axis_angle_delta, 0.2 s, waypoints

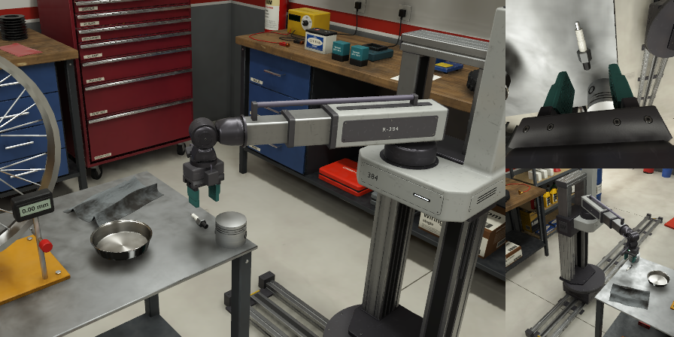R 565 -275 82, 0 0 -100, -100 8 0, 50. Base. Camera 1321 762 775, -60 -67 -43, -75 66 3

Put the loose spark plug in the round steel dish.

position: 0.6 -0.4 0.0
